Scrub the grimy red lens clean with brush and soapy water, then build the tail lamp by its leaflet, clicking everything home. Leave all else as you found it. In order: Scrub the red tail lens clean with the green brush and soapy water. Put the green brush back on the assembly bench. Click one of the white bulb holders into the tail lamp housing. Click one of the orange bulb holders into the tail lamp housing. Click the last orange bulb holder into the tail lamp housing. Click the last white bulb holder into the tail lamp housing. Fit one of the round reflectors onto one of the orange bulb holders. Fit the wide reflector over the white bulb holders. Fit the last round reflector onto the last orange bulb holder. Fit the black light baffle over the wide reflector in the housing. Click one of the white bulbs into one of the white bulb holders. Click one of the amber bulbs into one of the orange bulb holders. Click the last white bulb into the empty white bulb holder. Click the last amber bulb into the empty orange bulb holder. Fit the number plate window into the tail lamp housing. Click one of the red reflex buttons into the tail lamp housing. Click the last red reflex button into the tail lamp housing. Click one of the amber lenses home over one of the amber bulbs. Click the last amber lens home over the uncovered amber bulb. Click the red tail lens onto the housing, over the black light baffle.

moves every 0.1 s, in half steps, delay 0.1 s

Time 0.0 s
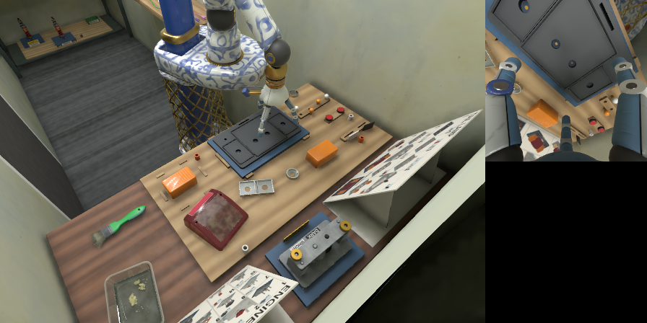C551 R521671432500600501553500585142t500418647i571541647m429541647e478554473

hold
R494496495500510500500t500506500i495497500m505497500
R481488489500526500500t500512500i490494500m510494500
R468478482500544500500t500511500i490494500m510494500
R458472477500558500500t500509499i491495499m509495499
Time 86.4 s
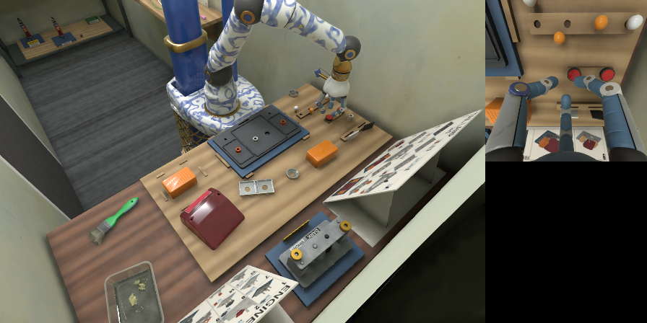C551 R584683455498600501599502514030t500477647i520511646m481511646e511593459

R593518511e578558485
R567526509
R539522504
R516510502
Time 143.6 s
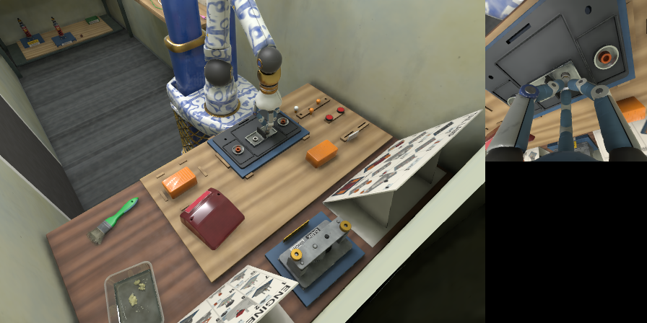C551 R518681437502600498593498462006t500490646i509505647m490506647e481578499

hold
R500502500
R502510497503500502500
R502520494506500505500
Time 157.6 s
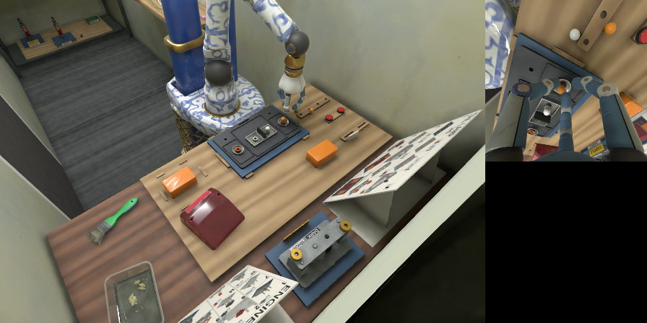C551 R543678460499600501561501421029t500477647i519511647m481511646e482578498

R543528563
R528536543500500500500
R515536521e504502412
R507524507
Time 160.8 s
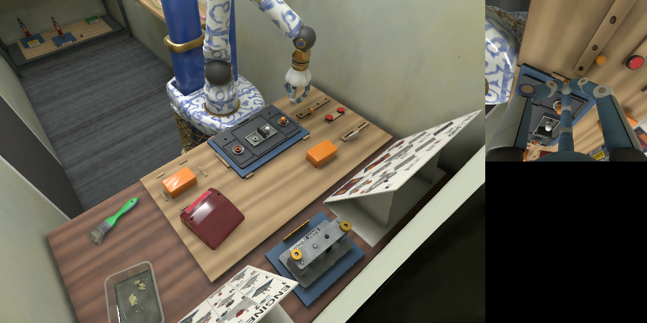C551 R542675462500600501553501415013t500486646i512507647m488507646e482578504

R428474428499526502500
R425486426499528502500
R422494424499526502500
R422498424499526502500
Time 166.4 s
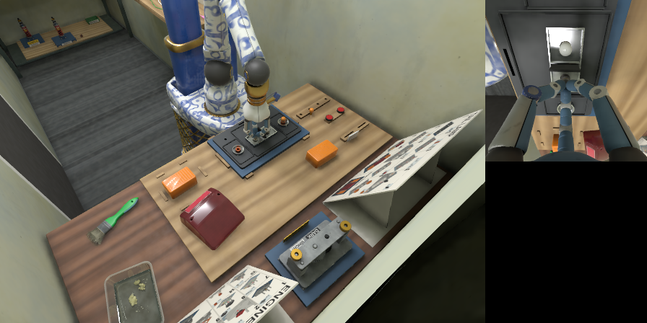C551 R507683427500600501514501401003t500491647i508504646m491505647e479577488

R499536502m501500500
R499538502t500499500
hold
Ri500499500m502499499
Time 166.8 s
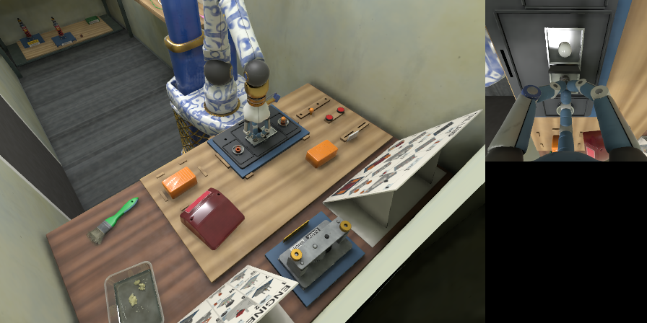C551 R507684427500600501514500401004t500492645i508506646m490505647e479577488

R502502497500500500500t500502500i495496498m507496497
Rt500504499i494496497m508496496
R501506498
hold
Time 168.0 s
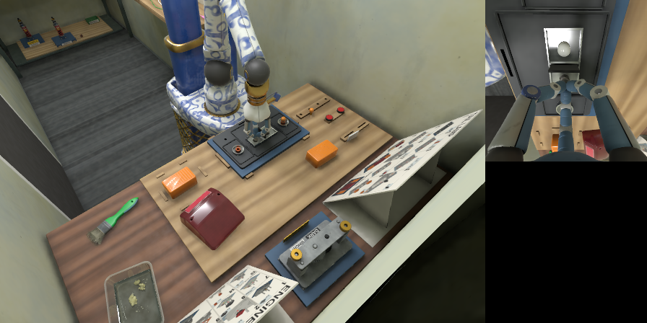C551 R508682427500600500514500401000t500492645i507504645m493504645e479577490

R536474526500496500500t500485501i513508501m487508501
R564488544502490501500
R582496557502488501500i507504501
R589500562500488500500
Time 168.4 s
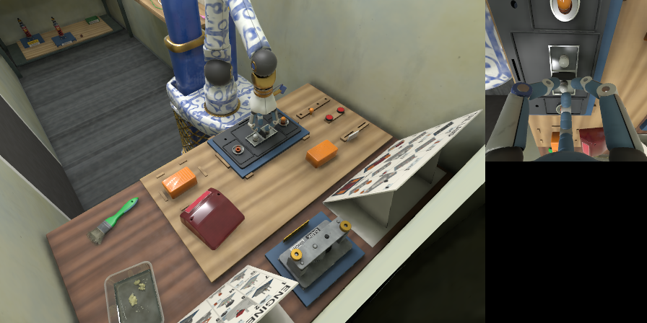C551 R519678435499600501519501402029t500477646i519511646m481511646e480577495

R592502564501488498500
R595500564501488498500
R595500564501488498500
R592500564501488498500
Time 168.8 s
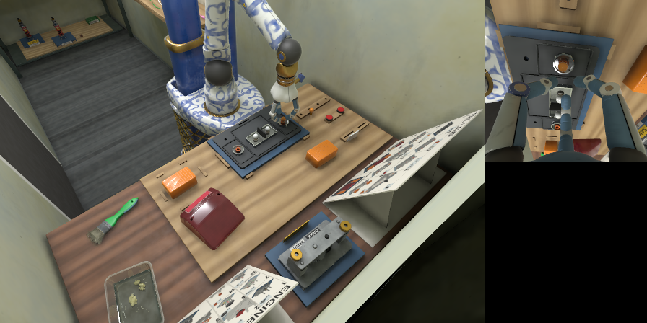C551 R536678447499600500527501404030t500477646i520511646m480512646e481577491

R592502564501488498500
R593504562501488498500e525512404
R591512561501490498500
R579524552501490498500
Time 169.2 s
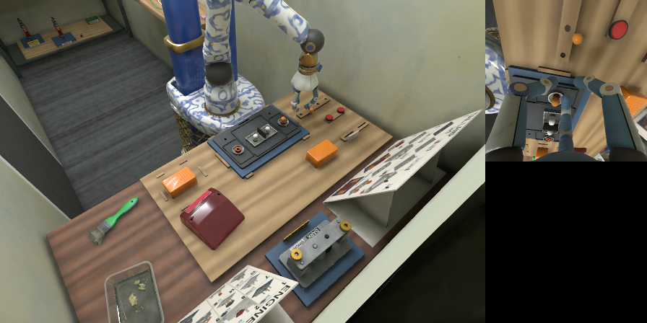C551 R555678460498600500535501406030t500477646i520511646m480512646e486579473

R553536536
R526538519501496498500
R510524507
hold
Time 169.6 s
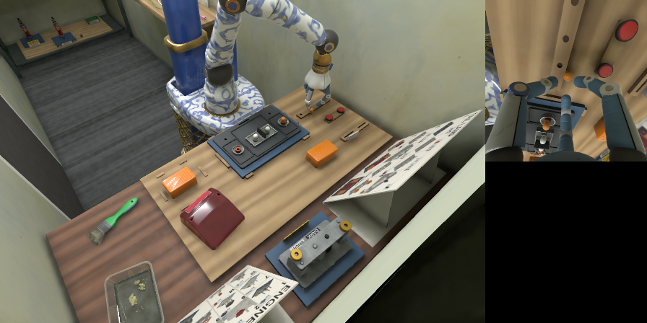C551 R564685467498600500539501408030t500477646i520511647m480512646e494583464

hold
R498500499
R498504499
R498518499
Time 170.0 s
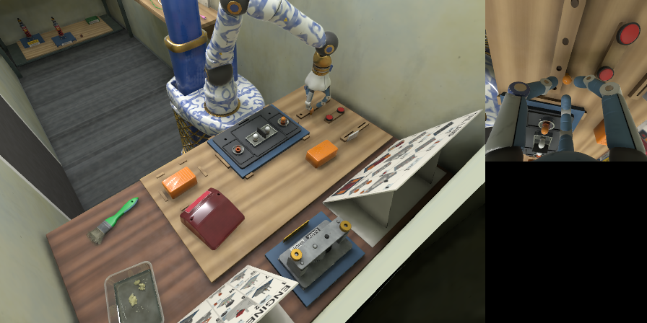C551 R564686467498600501539501408030t500477646i520511647m480512646e494583464

R500530500498502499500
R500532500
R499524502
R500514500
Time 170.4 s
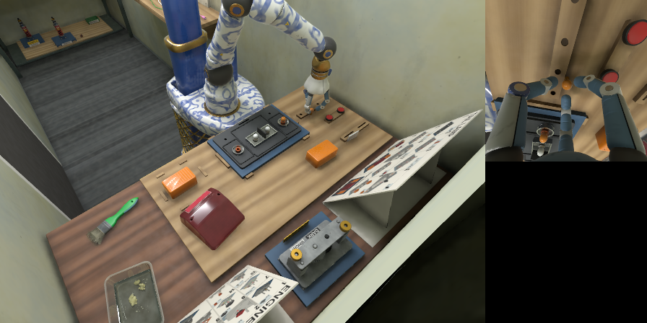C551 R564691467499600500538500408030t500477646i520511647m480512646e497585462

R500504500
hold
hold
Rt500503500i497498500m503498500
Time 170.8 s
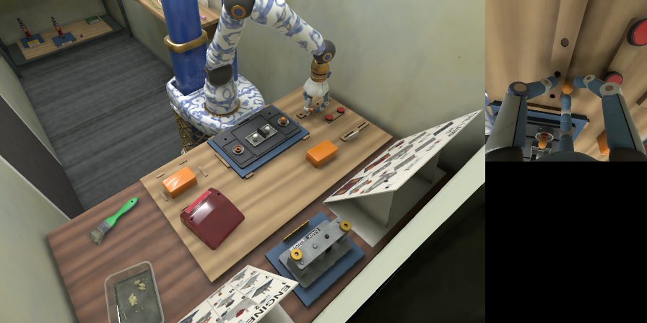C551 R564692466499600500538500408030t500477646i520511647m480512646e497585462

Rt500504500i496498500
Rt500504500i496498500m503498500
Rt500504500i496498500m504498500
Rt500504500i496498500
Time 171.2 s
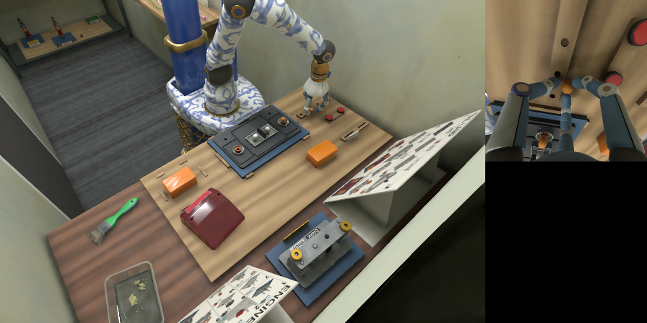C551 R564692467499600500538500408022t500481646i516509647m483510646e497585462

Rt500504500i496498500m504498500
Rt500504500i496497500m504498500
Rt500504500i495497500m504498500
Rt500502499i496498498m503498498
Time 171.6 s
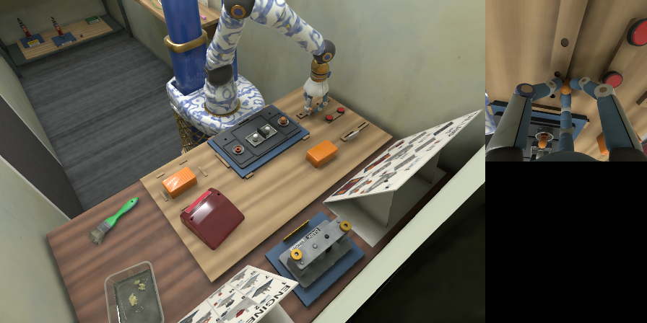C551 R564692467499600500538500408016t500485647i513508647m486508647e497585462

Rt500505497i492496495m507496496
Rt500508495i488494492m511493493
Rt500508496i489494493m510494494
R500492500i490494494
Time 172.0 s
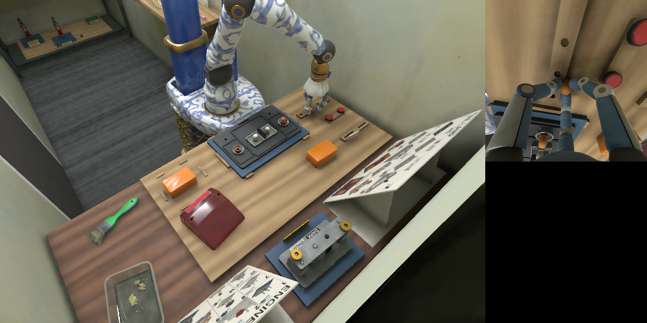C551 R564692466499600500538500408013t500485646i512507646m487508646e497585462

R498470499
R490446493i490495495
R471428479e447474543
R449424465
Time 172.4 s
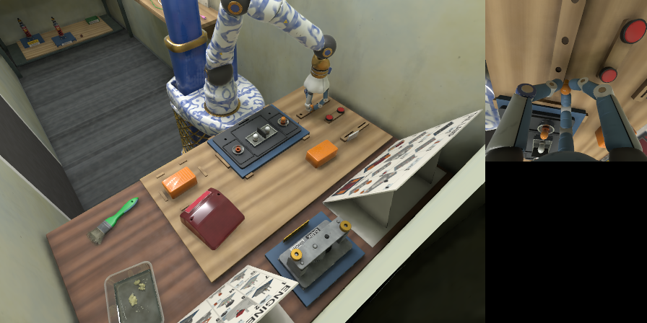C551 R562682465499600500538500408013t500485646i512507646m487508646e490581468

R429438451
R418458446502500501500
R412476441
R409486439
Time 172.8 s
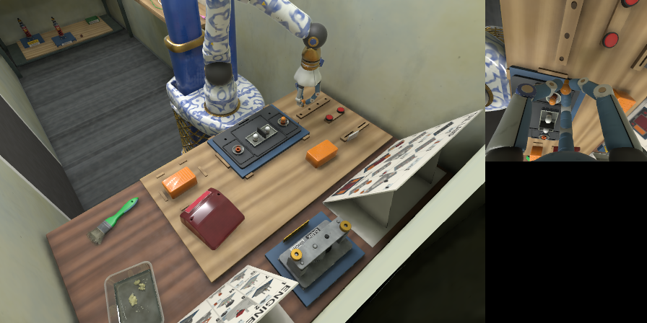C551 R548673455500600501538501408013t500485646i512507646m487508646e482577491

R407494438
R407498438
R405500436
R406500435
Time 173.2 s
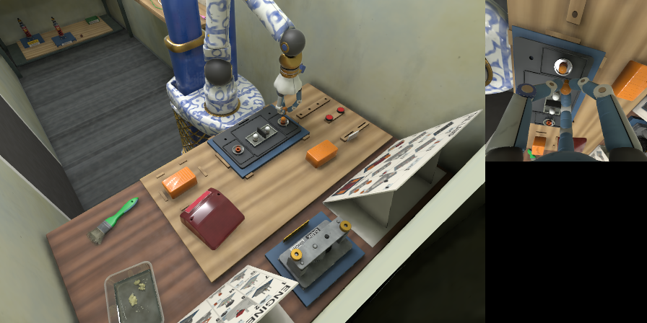C551 R527671441501600501538501408013t500485646i512507646m487508646e481577499

R406502435499500502500
R405504436
R405506436
R407510438
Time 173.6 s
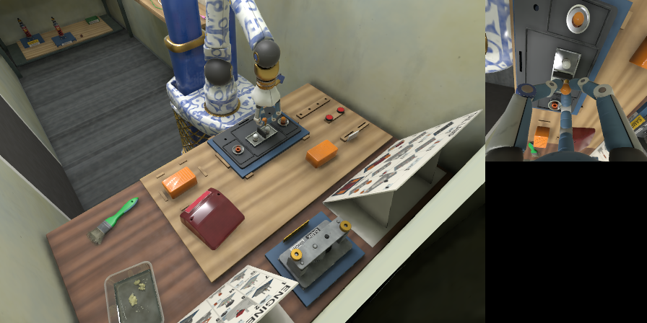C551 R510672429501600501538501408013t500485646i512507646m487508646e480577496

R411520438
R421528445
R444536462
R468536479
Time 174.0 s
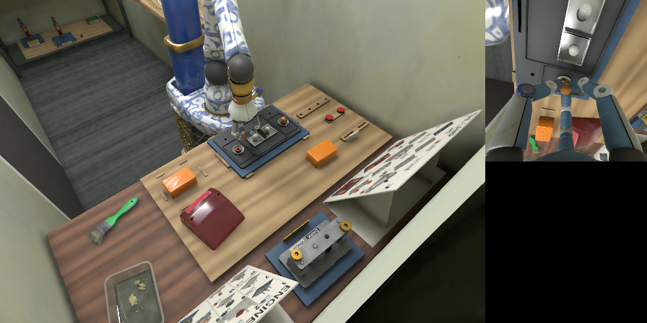C551 R493676417501600501538501408013t500485646i512507646m487508646e477577486

R487522491
hold
hold
R503510502499500504500
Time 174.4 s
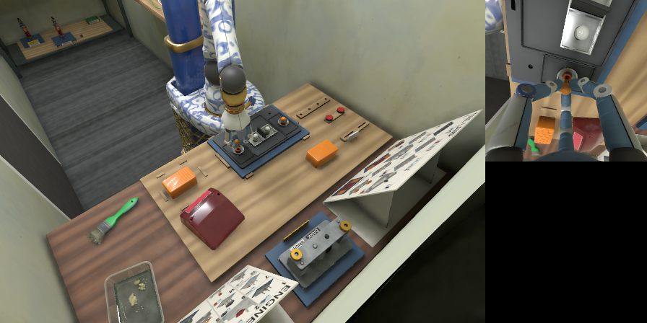C551 R491680415501600501538501408013t500485646i512507646m487508646e476577484

R508518503500500510500
R506518499
R501514496
R497516498
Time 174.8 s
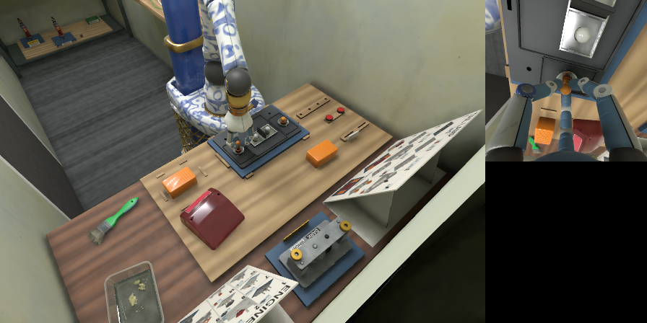C551 R491683415496600501538503408013t500485646i512507646m487508646e476577481

R500518500
R502512501
hold
hold
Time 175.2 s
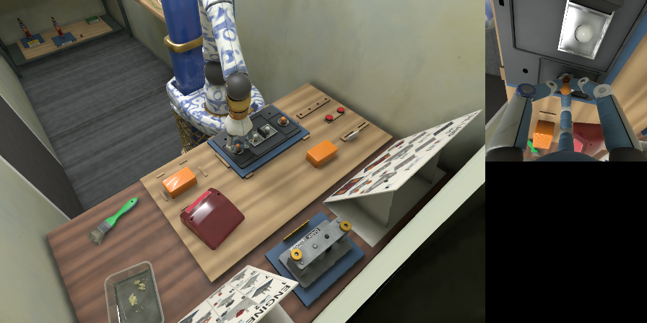C551 R491686415496600501538503408013t500485646i512507646m487508646e475577479

Rt500505498i492496496m507495497
Rt500502499i497499499m502498499
Rt500499500i501500500m499500500
Rt500499500i501501500m499501500
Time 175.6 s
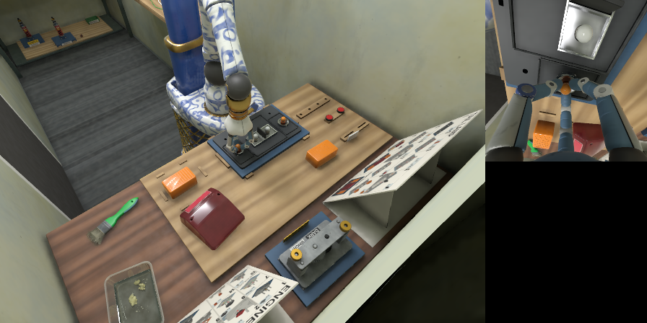C551 R491686415496600501538502408015t500484646i513507647m486508646e475577479

Rt500498500i502501500m499501500
Rt500498500i502501500m498501500
Rt500497500i503502500m497502500
Rt500497500i504502500
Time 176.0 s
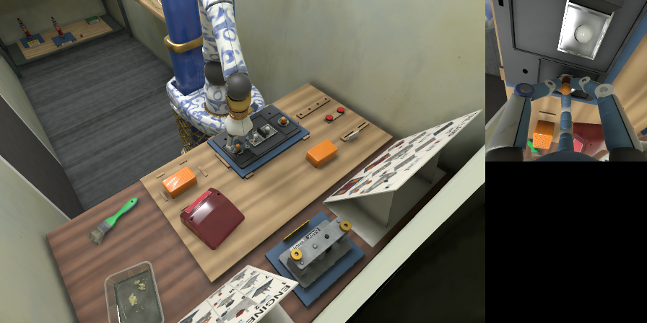C551 R491686415496600501538502408019t500482646i515508647m484509646e475577479

hold
Rt500498500
R500496500i501501500
R500480500
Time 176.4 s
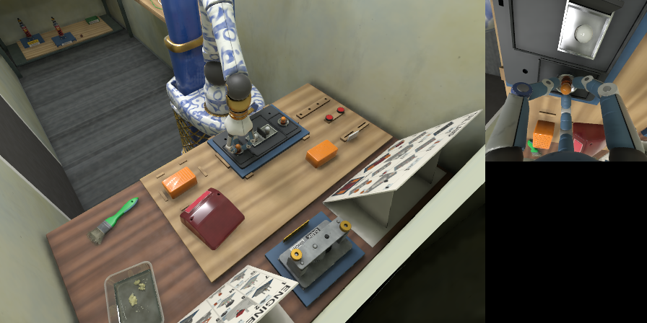C551 R491686415496600501538502408025t500479646i518510647m482510646e475577479

R500464500
R499472502
hold
hold
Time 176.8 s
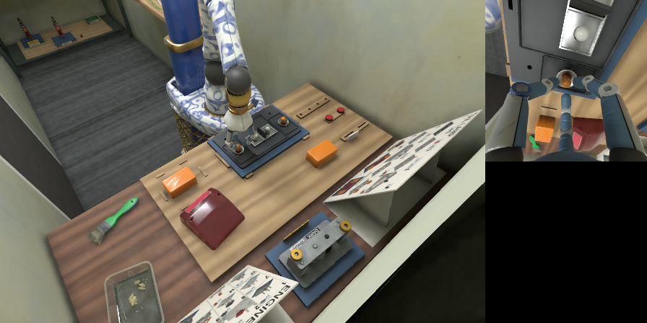C551 R491681415496600501538502408026t500479646i518511647m482510646e476577483

hold
Rt500504500i496497500m504498500
hold
Rt500504500i496497500
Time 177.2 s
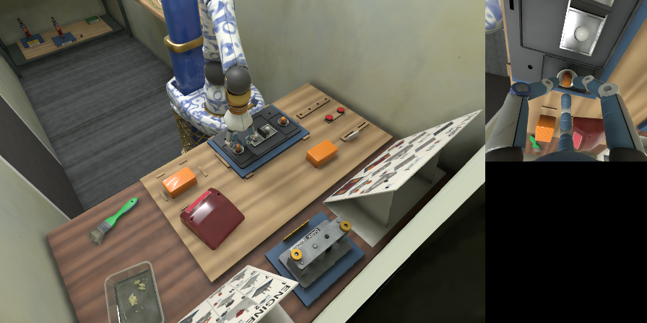C551 R491681415496600501538502408023t500481646i517510647m483510646e476577482

Rt500504500i495497500m504498500
Rt500504500i495498500m504498500
Rt500504500i495498500m504498500
Rt500504500i496498500m504497500
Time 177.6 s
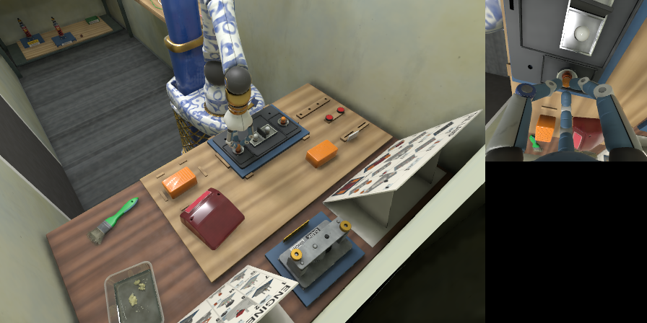C551 R491681415496600501538502408011t500486646i511506647m488507646e476577482

Ri499499499m502499500
Rt500507497i490494494m509494495
Rt500501500i499499500m502499500
Rt500505497i493496496m507496496
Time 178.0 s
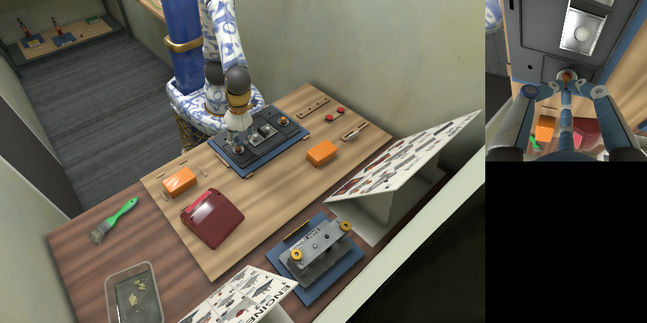C551 R491681415496600501538502408000t500491645i506503645m493504645e476577482

Rt500506497i492495495m508496495
R500504497500500497500t500500501i502501501m499501501
R499514494499500494500t500500501i499500500m501500500
R498522496500500493500m502499500
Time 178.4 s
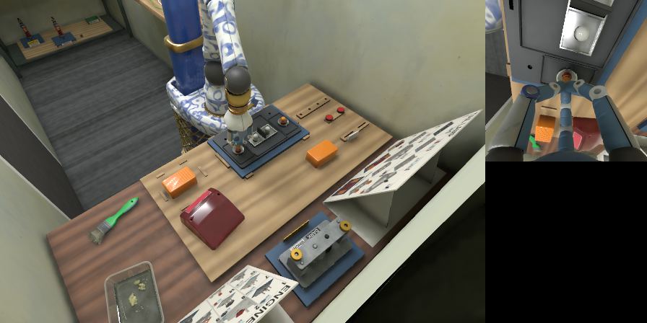C551 R491682415497600501538502408001t500491646i507504645m493504645e476577482

R498524499t500500501i501501501m499501501
R499530502
R502538501
R502540501t500499501
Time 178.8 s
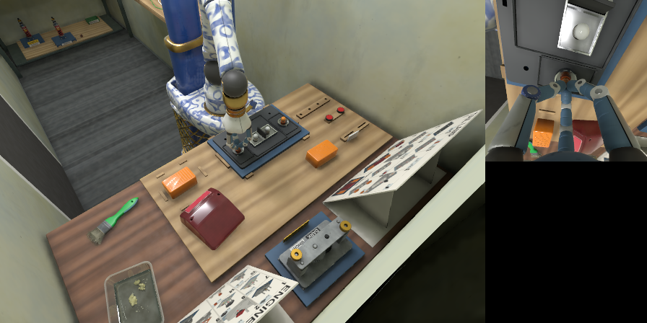C551 R491684415500600500538500408004t500492646i508506646m491506646e475577480

Rt500501500i498497499m503497499
R501500496t500503499i494495496m507494496
R501500496
hold
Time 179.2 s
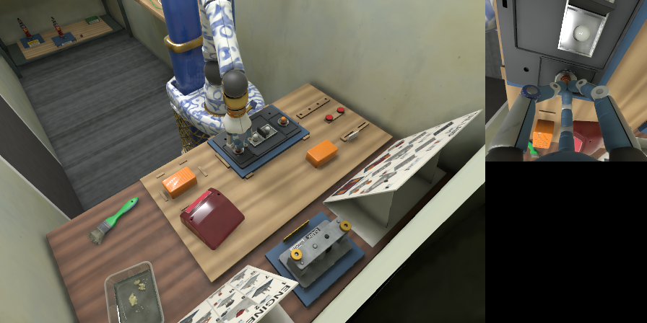C551 R491683414500600501538501408002t500492645i507505645m493505646e475577481

hold
hold
R500504500
hold
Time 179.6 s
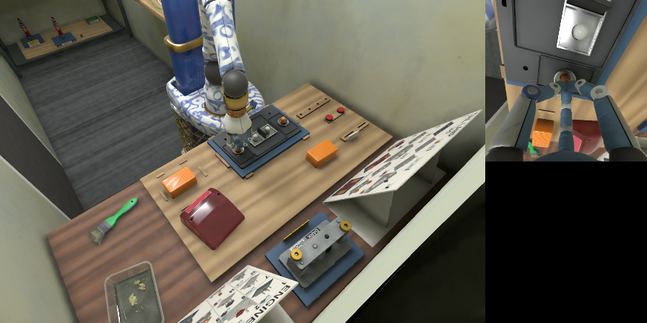C551 R491683414500600501538501408002t500492646i507505645m493505646e475577481

R500500500
hold
R499500502
R499500502m505497497
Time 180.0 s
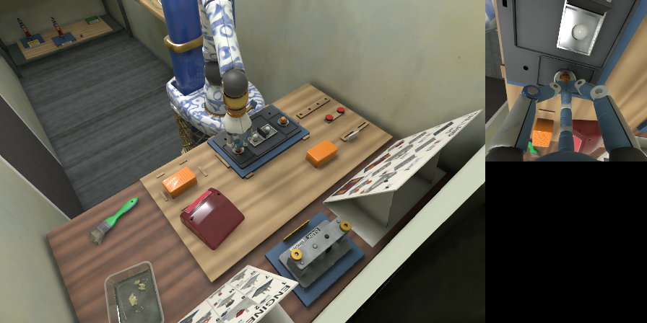C551 R491683414500600501538501408001t500492645i507504645m493505646e475577481

R500488500t500501499i497498498m503498498
R504470501t500495500i503502500m496502500
R531468505t500489501i509505501m490505501
R566482511500496500500t500488502i510506502m490506502
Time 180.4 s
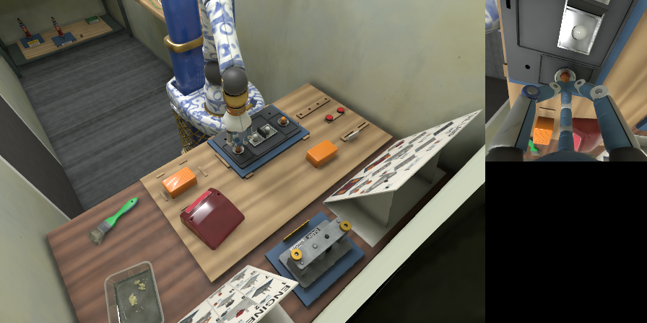C551 R494678415500600501538501407007t500488645i509506645m490506645e476577484

R593494511500494500500t500492501
R605498515500494500500
R612500516m498501500
R613500518500496500500
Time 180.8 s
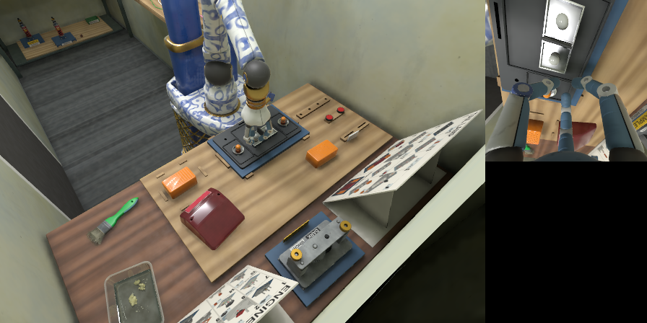C551 R512677418499600501541501409024t500480647i517510647m483510647e478577479

R614500516501494498500
R614500516500494497500
R613502515500494497500
R613502518500494497500
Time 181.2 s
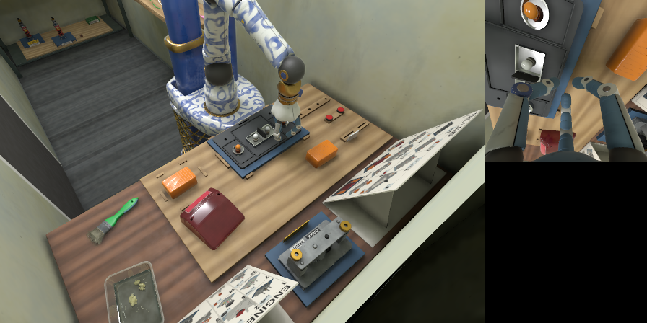C551 R536677421498600501545501411025t500480646i517510647m482510647e483580468

R613500518501494498500e541526436
R612500516
R613500515498496499500
R614502516498494499500i501500500
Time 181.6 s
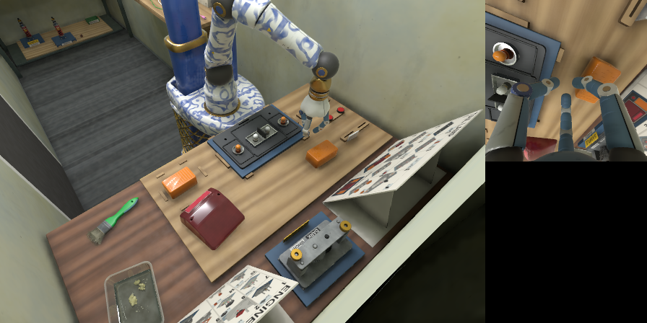C551 R562677425498600501548502412025t500480646i517510647m482510647e494587456

R612504516500494497500
R610508515500494497500
R610512515498494499500
R605522515498494499500
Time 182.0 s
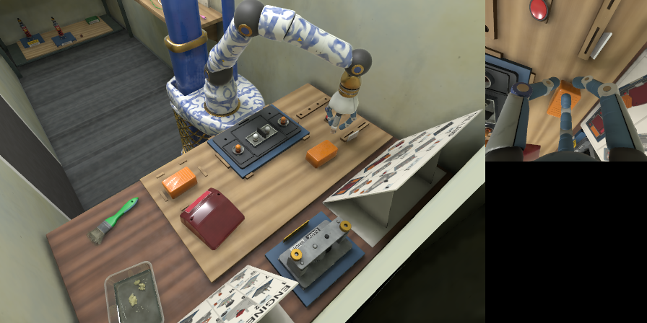C551 R583678429498600501552501414025t500480646i518510647m482510647e511597449

R581532511
R551536508500498497500
R526526502
R510512500
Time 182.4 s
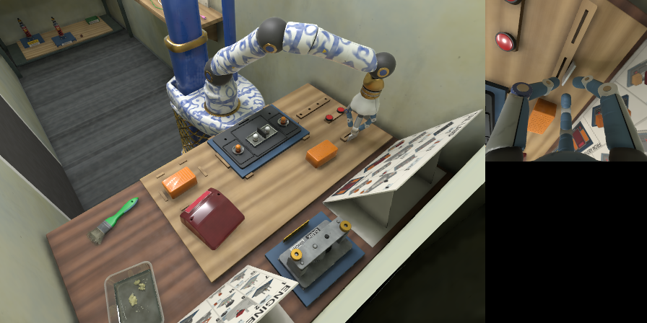C551 R598685431498600500554501416025t500480646i518510647m482510647e522606448

hold
hold
R498500499
hold
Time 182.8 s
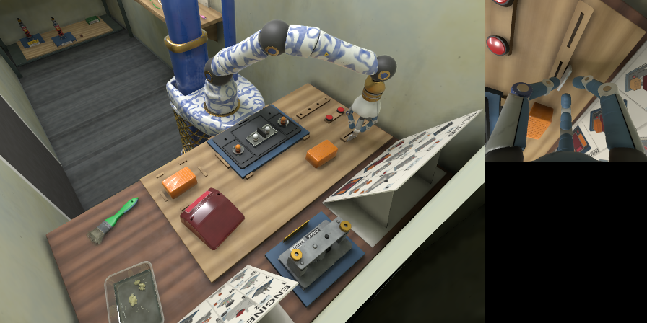C551 R599686431499600500554501416025t500480646i518510647m482510647e522606448

R498504499
R498516499500498500500
R498528499
R500528500e502512487
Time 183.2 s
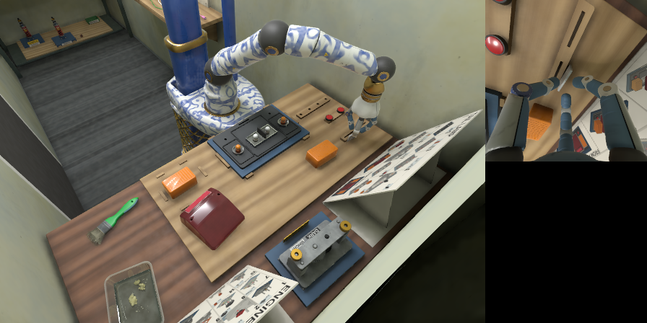C551 R599689431499600500555501416025t500480646i518510647m482510647e522607448

R500522500e501510488
R500512500
hold
hold
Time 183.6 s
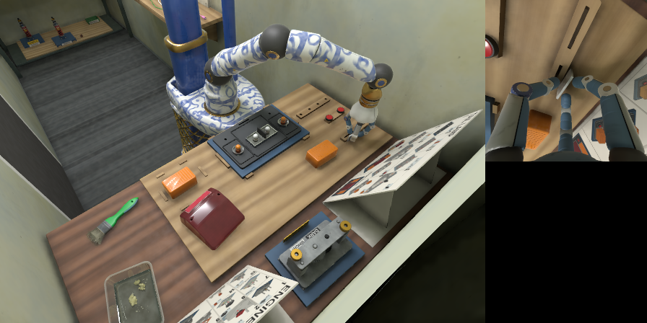C551 R599692431499600500555501416025t500480646i518510647m482510647e522608446

Rt500501500i499500500m501499500
Rt500505500i495498500m504497500
hold
Rt500505500i495497500m505498500
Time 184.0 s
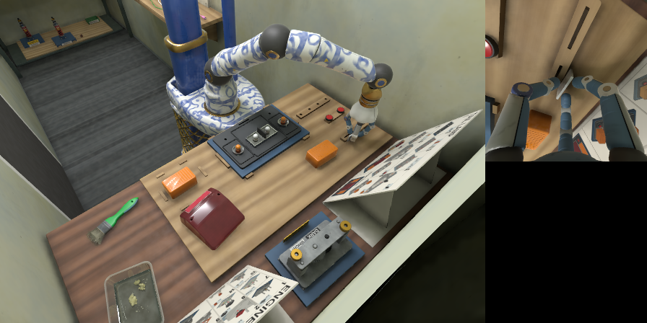C551 R599692431499600500555501416018t500483647i515509647m485508647e522608446

Rt500505500i495497500m505498500
Rt500505500i495497500m505498500
Rt500505500i495497500m505497500
Rt500505500i495497500m505497500
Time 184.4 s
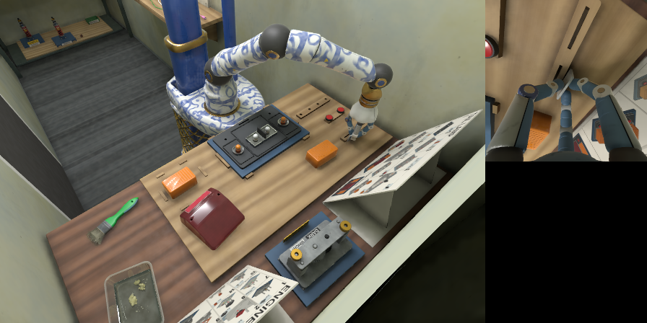C551 R599692431499600500555501416008t500488647i510506647m490506647e522608446

Rt500499500i499499500m505496500
Rt500499499m506496499
Rt500507496i492495495m507495495
Rt500514493i485491490m513492490
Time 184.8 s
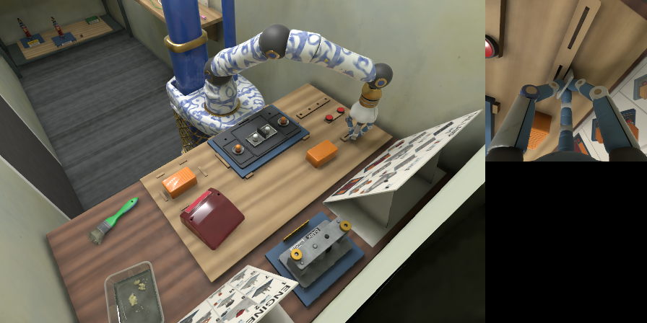C551 R599692431499600500555501416004t500488647i508505647m494504647e522608446

Rt500519490i479487485m518489485
R498484499m518488486
R496462499t500517491
R479440502i482488487
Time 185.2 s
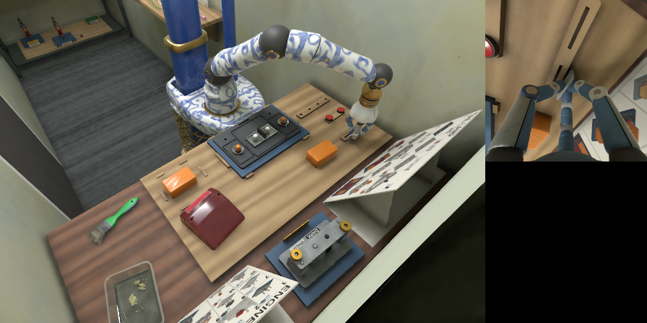C551 R599690431499600500555501416000t500490646i506505646m495504646e521607447

R456428503502498501500
R430432504
R412450506502498501500
R401468507502498501500
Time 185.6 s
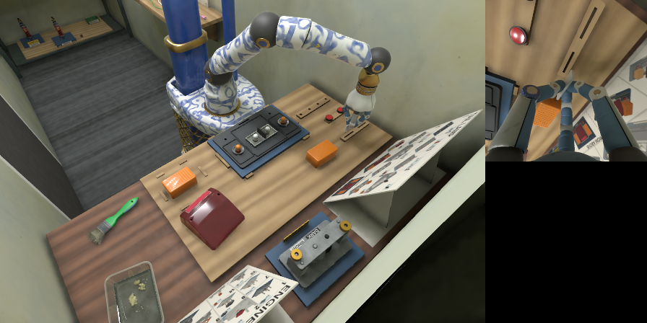C551 R585675431499600501556501417000t500490646i506505646m495504646e509595451

R396480507502496501500
R395490505503496502500
R392496506
R392500506502498504500i482487487m516488488
